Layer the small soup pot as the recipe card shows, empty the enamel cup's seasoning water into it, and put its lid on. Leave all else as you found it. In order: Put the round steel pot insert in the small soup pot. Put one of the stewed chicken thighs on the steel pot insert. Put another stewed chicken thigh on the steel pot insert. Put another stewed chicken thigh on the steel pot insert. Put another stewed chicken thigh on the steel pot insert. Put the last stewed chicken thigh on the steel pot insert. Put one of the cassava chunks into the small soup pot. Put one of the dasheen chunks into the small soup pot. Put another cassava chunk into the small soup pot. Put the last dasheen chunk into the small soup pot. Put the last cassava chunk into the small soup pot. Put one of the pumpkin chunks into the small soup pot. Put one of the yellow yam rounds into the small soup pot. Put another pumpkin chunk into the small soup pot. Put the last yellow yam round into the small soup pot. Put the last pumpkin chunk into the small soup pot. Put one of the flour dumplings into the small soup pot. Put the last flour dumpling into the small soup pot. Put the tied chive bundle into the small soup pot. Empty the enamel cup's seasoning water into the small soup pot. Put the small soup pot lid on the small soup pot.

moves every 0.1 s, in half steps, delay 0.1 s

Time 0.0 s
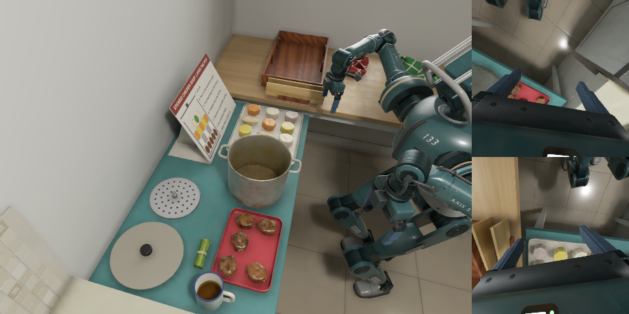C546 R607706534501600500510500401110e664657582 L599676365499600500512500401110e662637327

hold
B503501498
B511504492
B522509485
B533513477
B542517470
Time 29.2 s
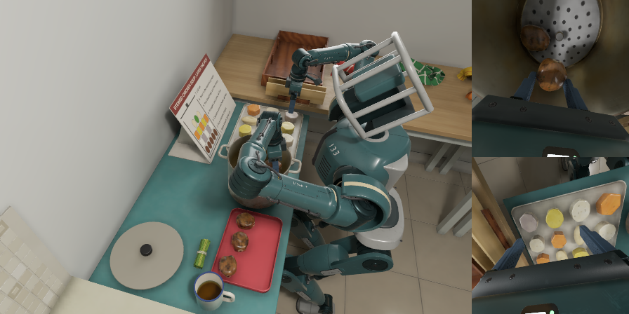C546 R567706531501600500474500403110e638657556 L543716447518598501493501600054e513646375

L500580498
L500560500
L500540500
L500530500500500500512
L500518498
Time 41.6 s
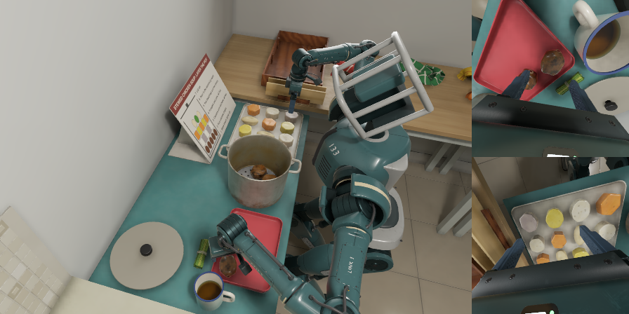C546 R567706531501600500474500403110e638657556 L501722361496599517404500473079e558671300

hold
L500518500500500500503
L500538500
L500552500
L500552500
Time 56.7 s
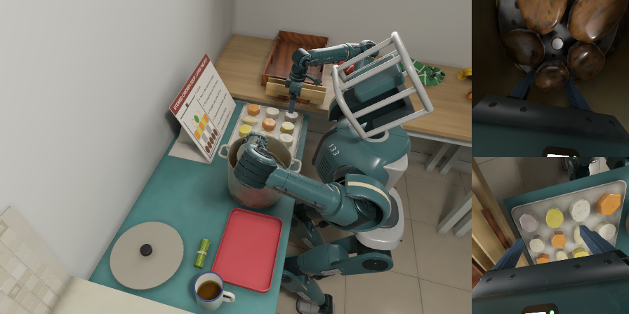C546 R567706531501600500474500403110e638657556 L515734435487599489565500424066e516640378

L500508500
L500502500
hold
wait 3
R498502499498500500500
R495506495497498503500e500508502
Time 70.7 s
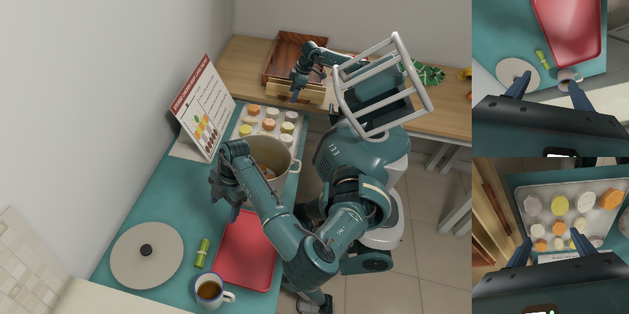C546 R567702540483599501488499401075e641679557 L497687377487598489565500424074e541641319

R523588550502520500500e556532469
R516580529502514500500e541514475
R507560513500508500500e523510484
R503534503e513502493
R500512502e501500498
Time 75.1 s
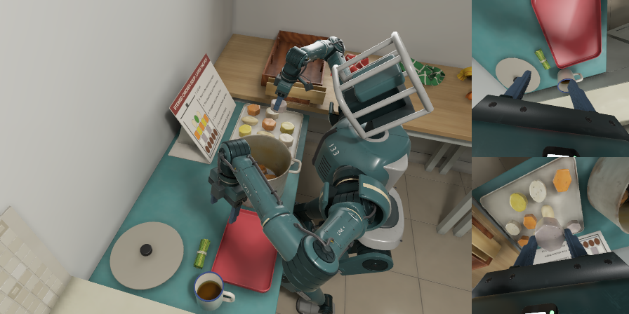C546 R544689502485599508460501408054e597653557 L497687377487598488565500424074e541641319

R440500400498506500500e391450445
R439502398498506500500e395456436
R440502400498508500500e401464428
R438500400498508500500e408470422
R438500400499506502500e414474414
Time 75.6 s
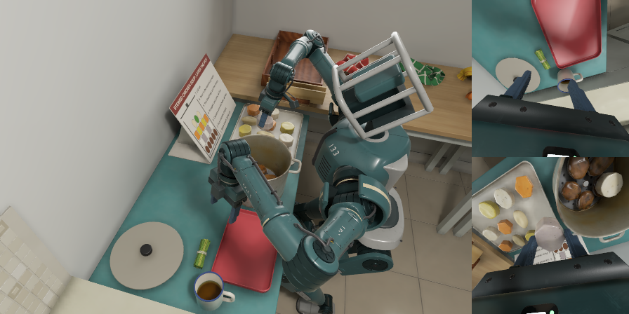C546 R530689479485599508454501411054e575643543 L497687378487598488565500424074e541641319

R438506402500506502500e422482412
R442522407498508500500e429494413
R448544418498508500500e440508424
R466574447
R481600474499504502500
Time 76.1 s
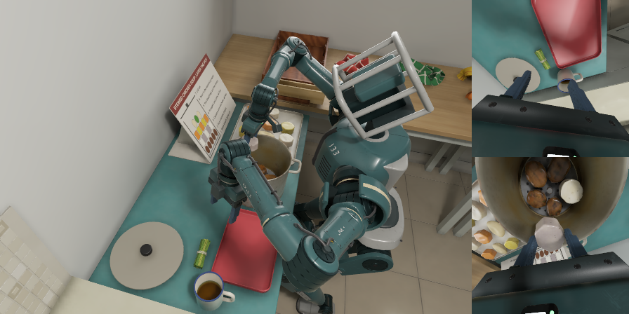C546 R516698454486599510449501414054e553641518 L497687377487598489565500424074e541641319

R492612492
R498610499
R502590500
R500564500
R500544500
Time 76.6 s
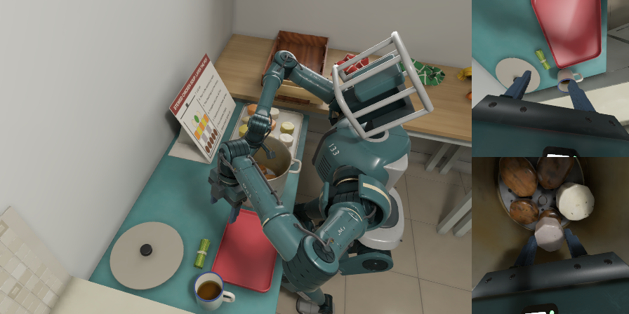C546 R515721453485598509447500415054e548652518 L497687378487598489565500424074e541641319

R500532502500500500510e495512495
R500520502e499500496
R500510500e500500498
hold
hold
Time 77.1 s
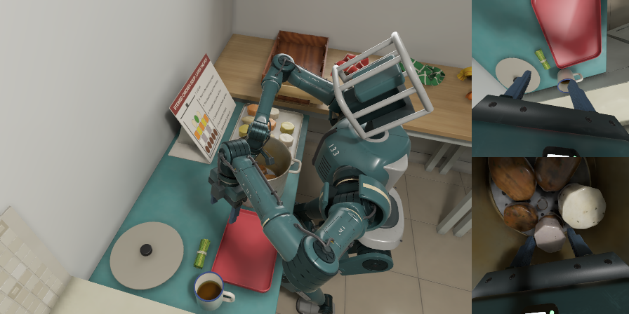C546 R514728453485598509448500415064e546655517 L497687377487598489565500424074e541641319

hold
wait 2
R500476500
R500450502500500500512
R499418502
R499402502
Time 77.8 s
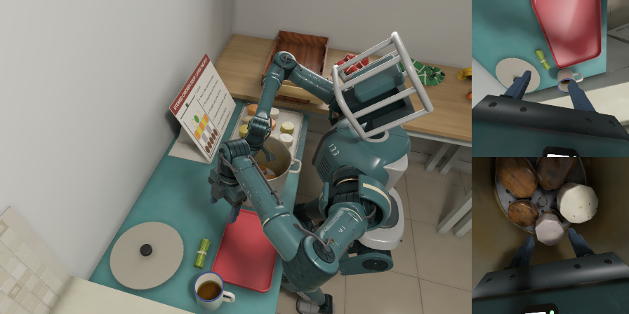C546 R514718454485598509448500415076e548650518 L497687378487598489565500424074e541641319

R501390504
R503394512502502500500
R512412538502504500500
R523434568500506500500e551472553
R532464593500506500500e562490575
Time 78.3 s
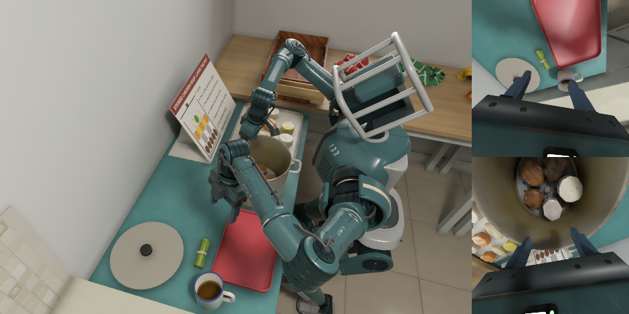C546 R517694461485598509445500416076e557640524 L497687377487598489565500424074e541641319

R536486602500506500500e566508582
R537498606502506500500e570518581
R537500606502506500500e577522577
R538502608502506500500e582526572
R536502609500506500500e585534565
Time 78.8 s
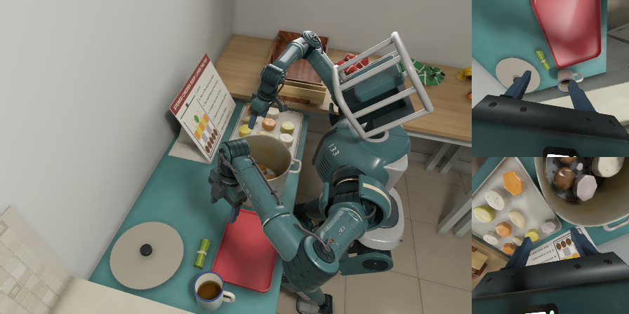C546 R527692489485598510441500419076e577645545 L497687377487598489565500424074e541641319

R535500607501506498500e586532557
R537500604501506498500
R537502606502506500500
R537506606502506500500
R537512606502506500500
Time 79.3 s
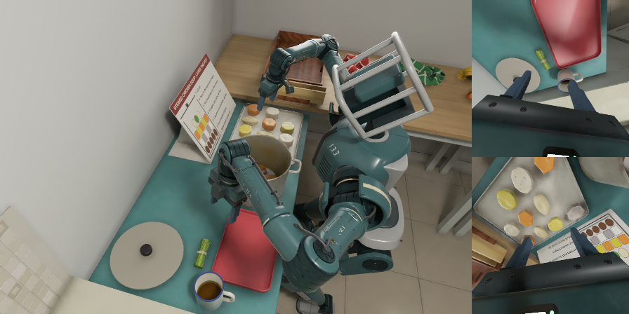C546 R536692514486598511438500422076e595653556 L497687377487598489565500424074e541641319

R535518605502506500500
R534526603502508500500
R534534601502508500500
R534548595502506500500
R530562585502506500500
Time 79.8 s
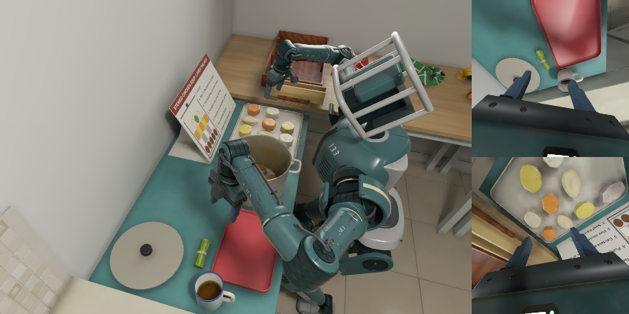C546 R546701543487599512433500426076e621669561 L497687377487598489565500424074e541641319

R523580568500506500500
R517588549500506500500
R511578528
R505562513
R501534504
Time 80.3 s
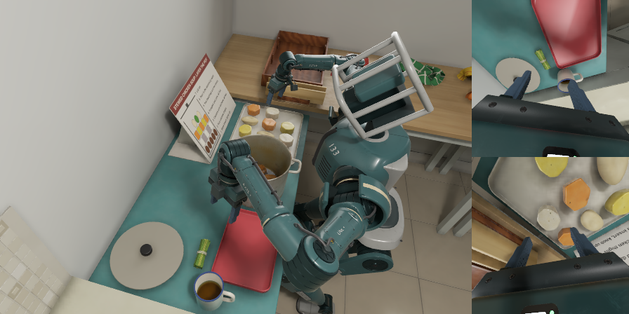C546 R550721554488599512430500428076e631675560 L497687378487598489565500424074e541641319

R500512500
hold
hold
R500520500
R500540500
R500554500
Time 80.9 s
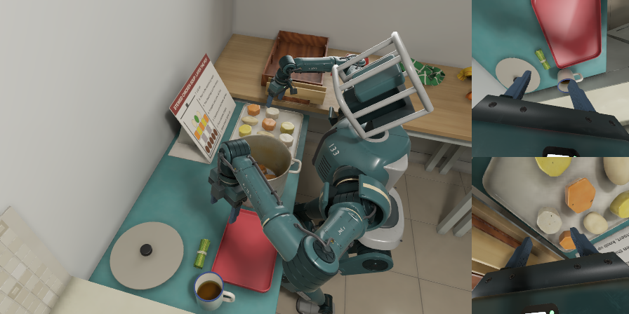C546 R550725554488599512430500428076e631675560 L497687377487598489565500424074e541641319

R500554500
R500546500
R500534500500500502495
R500520500
R500510500500500500495
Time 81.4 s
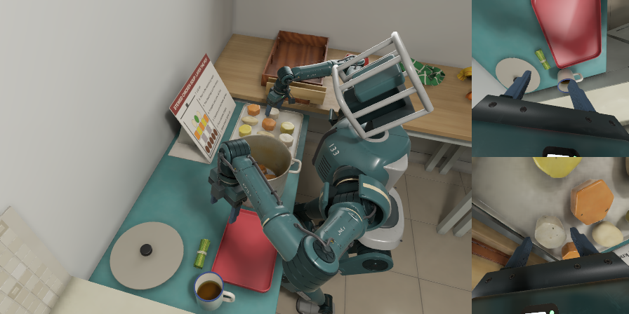C546 R550737555487598512430500429071e631676560 L497687378487598489565500424074e541641319

R500504500
R500502498500500500495
hold
R500500500500500500495
hold
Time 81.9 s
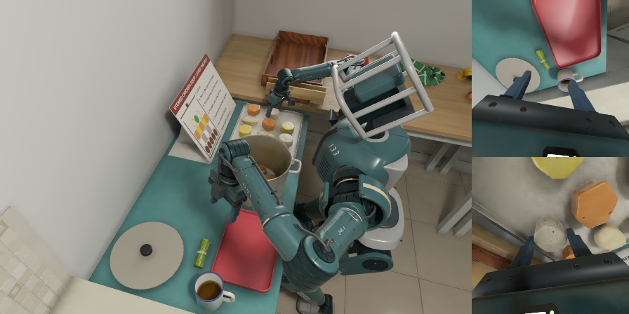C546 R550737554487598513430500429061e631676560 L497687377487598489565500424074e541641319

R500500500500500500495
hold
R500500500500500500495
R500500500500500500504
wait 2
R500476500
R500448500
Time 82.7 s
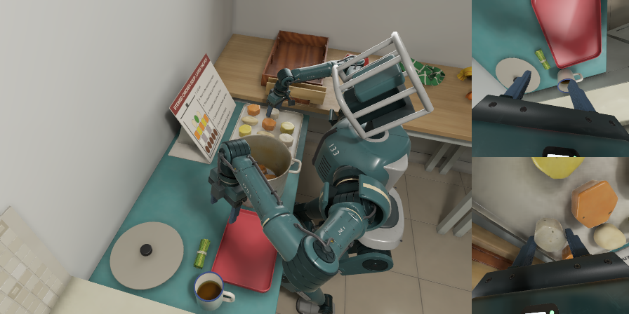C546 R550737554488598512430500429058e631676560 L497687378487598489565500424074e541641319

R500416502500504500500
R500398502500510500500
R500388500500516498500
R500386500500520498500
R498386499500522500500
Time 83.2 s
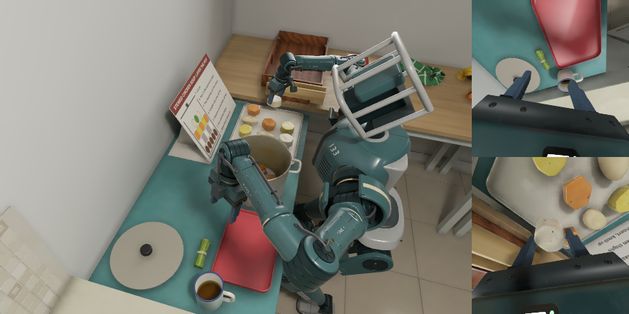C546 R550713555489599513425500434058e629673560 L497687378487598489565500424074e541641319

R498388492500522500500
R494392477500522500500
R490400459500522500500e445458502
R486416436500522500500e443440496
R482432414500522500500e448428490
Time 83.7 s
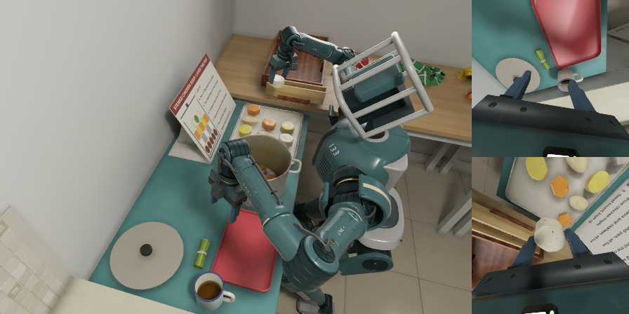C546 R549685548491598515413500451058e616664561 L497687378487598488565500424074e541641319

R479458400500522500500e443432486
R477478394500520498500e438442483
R476492388498520499500e434444477
R476498387498522500500e438436468
R478502388498522500500e438434460
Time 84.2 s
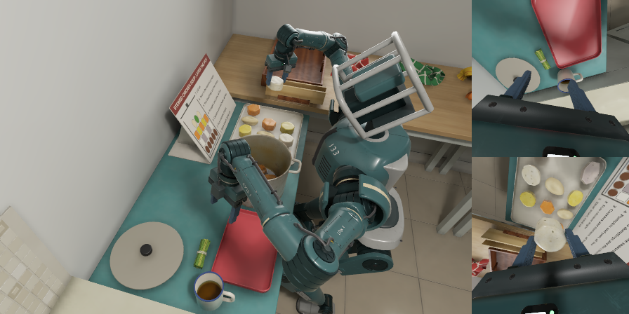C546 R544677524495598517406501467058e603650557 L497687378487598488565500424074e541641319

R477502386498522500500e432438453
R476502388498522500500e427448448
R476502387498522500500e425450440
R476502387498520500500e427454432
R475502385498520500500e431456424
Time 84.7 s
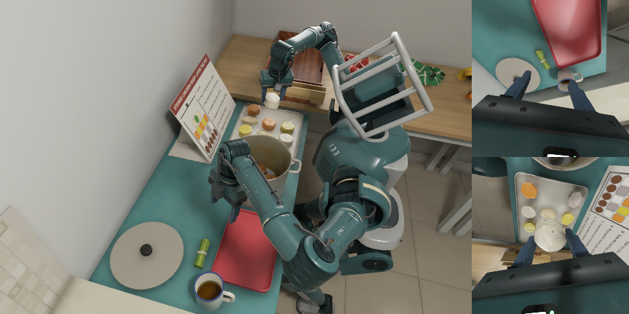C546 R538677492499598519401501489058e581632540 L497687378487598488565500424074e541641319

R476502388496522501500e434464420
R476506388496522501500e438468417
R479530400498522500500e442484424
R483560418498520500500e447500437
R491590449498520499500e452522465
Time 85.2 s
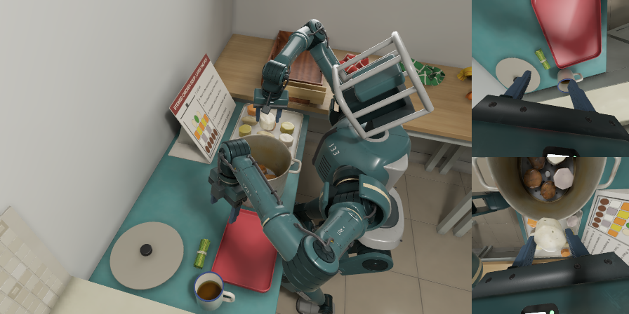C546 R532679467501598518400500507058e568625523 L497687377487598489565500424074e541641319

R497606478498520500500e458540490
R499616494498518500500e462548503
R501614498498512500500e465546501
R501608498e468542498
R502602500e470542495
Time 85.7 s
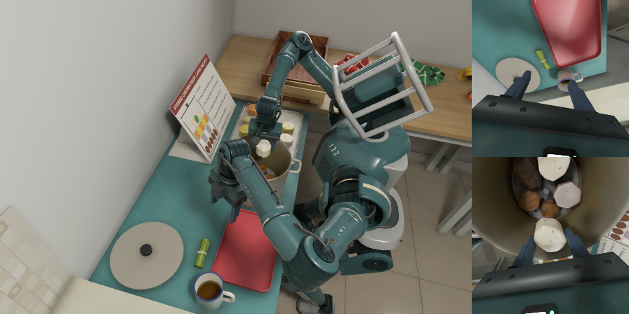C546 R531706460504598518403500523058e557634518 L497687378487598489565500424074e541641319

R500580500e476534496
R502554500e483524496
R502536500e489516497
R500528500498500500510e493512498
R500518500
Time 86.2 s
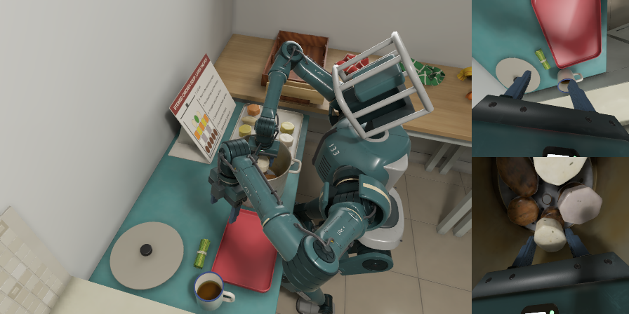C546 R531726460504598517403500523058e551642516 L497687378487598489565500424074e541641319

R500510500
hold
hold
hold
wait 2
R500478500
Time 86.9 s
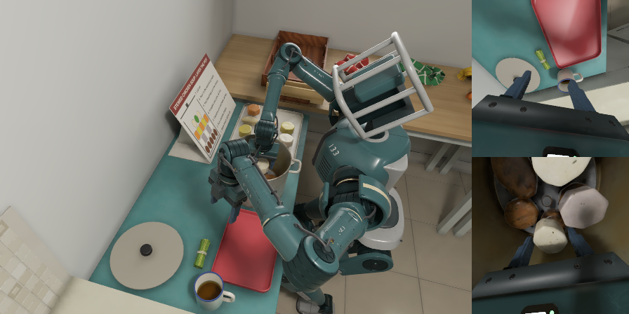C546 R531728460504599517403500523068e550643516 L497687377487598489565500424074e541641319

R500452500502500500506
R498424500
R498408500
R498398500500502500500
R499396504
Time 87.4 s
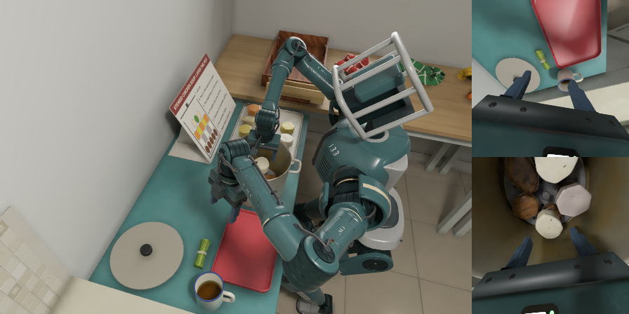C546 R531713460504598517403500523074e555637518 L497687377487598489565500424074e541641319

R488402519500504500500e534464512
R479414540500506500500e536472520
R465444565500506500500
R457474583502506500500
R452496595502506500500
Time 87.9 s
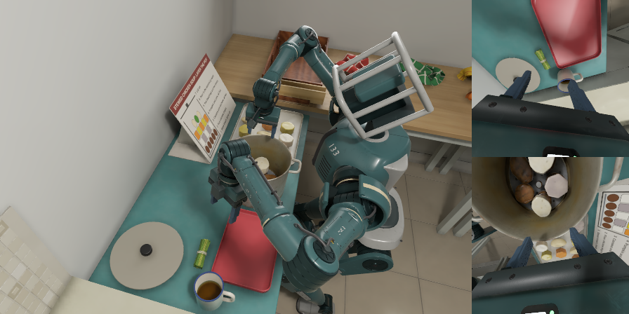C546 R526690470504599516404500527074e564631525 L497687377487598489565500424074e541641319

R452506595500506500500
R454526588500506500500
R458548579502506500500
R467572564502506500500e498534523
R475588548500506502500e494534518
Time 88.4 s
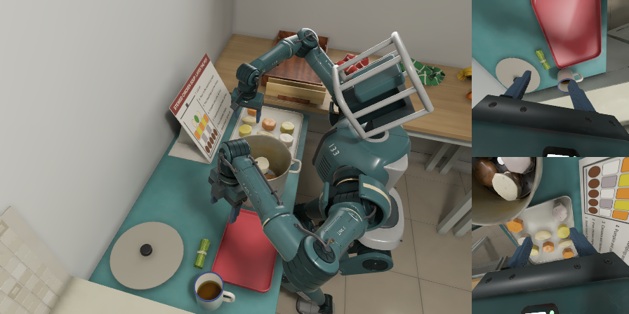C546 R514696493506598516405501533074e566639534 L497687378487598489565500424074e541641319

R485598531500506502500
R490598517500506500500
R496582507
R499560502
R500530500
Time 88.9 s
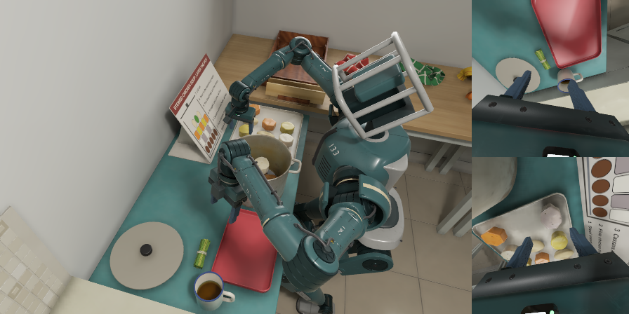C546 R511720499507598516407501537074e563649537 L497687378487598489565500424074e541641319

R500510500
hold
hold
R498520500
R499540502
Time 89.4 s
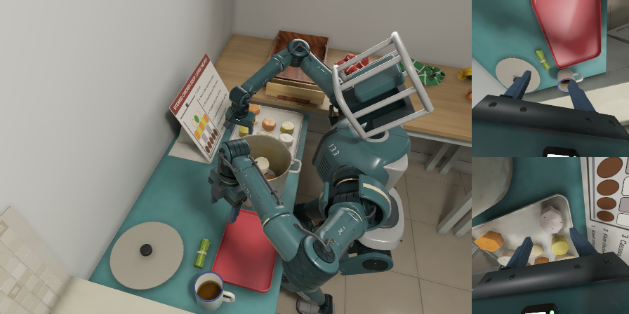C546 R511723499507598516407500537074e562650537 L497687377487598489565500424074e541641319

R497554505
R497556503
R496548501
R498536500500502500495e493508496
R499520502e498502499
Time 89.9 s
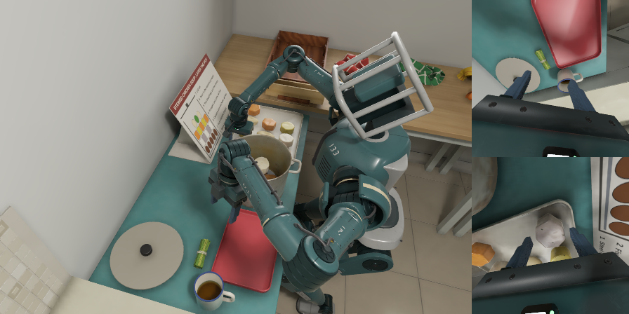C546 R510736500507598516407500537074e560656537 L497687378487598489565500424074e541641319

R500508500500500502495
R500504500
R500502500500500500495
hold
R500500500500500500495
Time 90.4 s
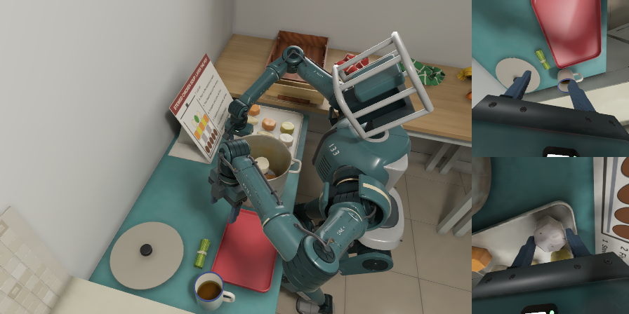C546 R510738500507598517407500538060e559656536 L497687378487598489565500424074e541641319

hold
R500500500500500500495
hold
R500500500500500500495
R500500500500500500504
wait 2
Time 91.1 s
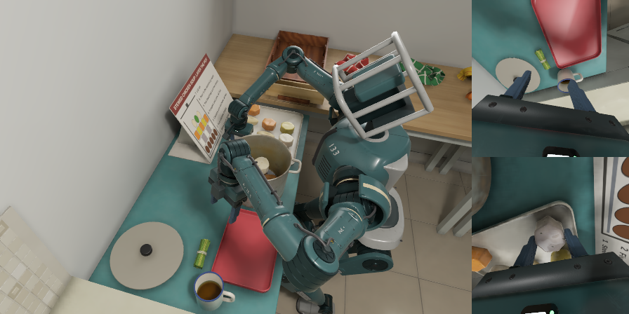C546 R510738500507598517407500537054e559656536 L497687377487598489565500424074e541641319

R500474500
R501448498
R503418495500506500500
R504400493500516500500
R507392488500528500500
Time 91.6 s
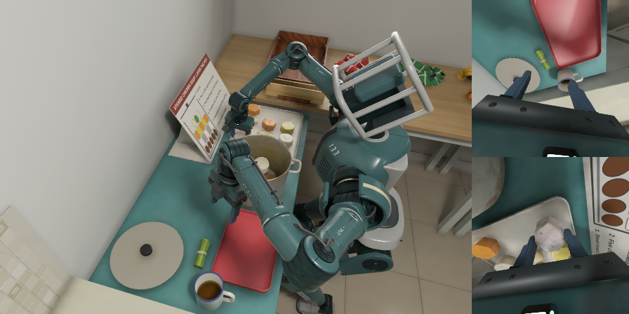C546 R511725499507598516408500540054e561652537 L497687378487598489565500424074e541641319

R512396483500534500500e515448488
R516402473500538500500e514448482
R520404466500538498500e511452479
R530414453500538498500e509456477
R535422442500538500500e508454473
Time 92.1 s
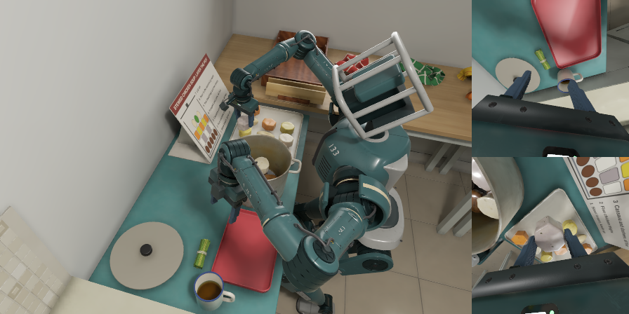C546 R515699492512599513426500567054e566639534 L497687377487598489565500424074e541641319

R544440429500538500500e507458469
R550456419500540498500e504462466
R552478413500540498500e499466465
R556494410500540500500e497468464
R556514412500538500500e493476463
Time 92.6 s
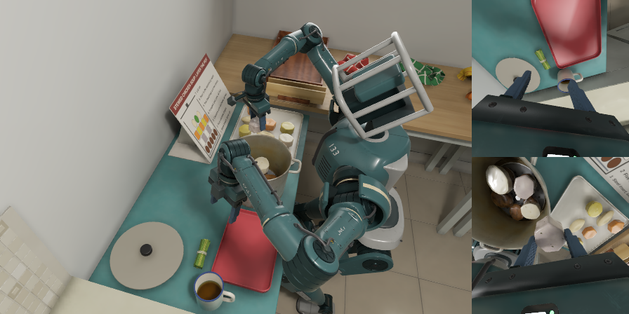C546 R529687470515599508457499590054e567627524 L497687378487598489565500424074e541641319

R553530415498538499500e488482462
R546550422498540499500e484488461
R541568434498538499500e480496462
R532586447500528498500
R525596459500518500500
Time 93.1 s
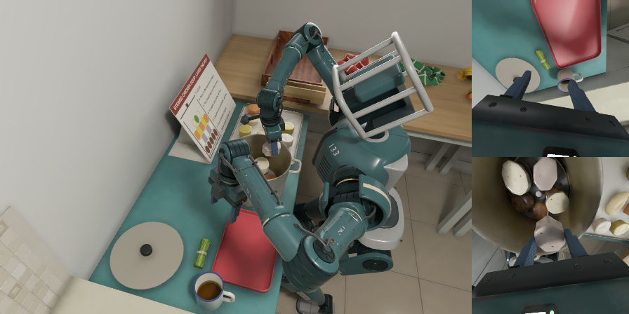C546 R540702451518598502488500599054e562625513 L497687377487598488565500424074e541641319

R518602473498510500500
R512594483
R506574490
R503552495
R502534500
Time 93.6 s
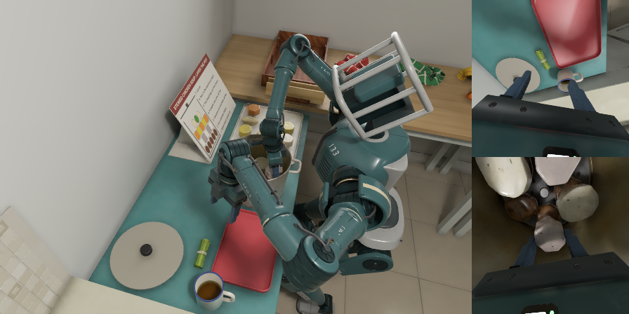C546 R543722447517598501493500600054e554630508 L497687377487598489565500424074e541641319

R502526500500500500510
R500516500
R498510500
hold
hold
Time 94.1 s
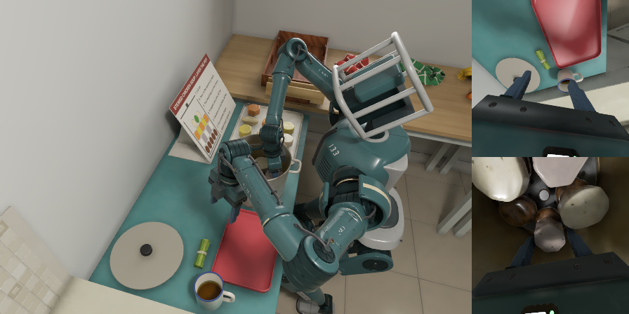C546 R543728447517598501493500600064e552633506 L497687377487598489565500424074e541641319

hold
R500476500
R500448500500500500511
R498418500
R498400500e539458517
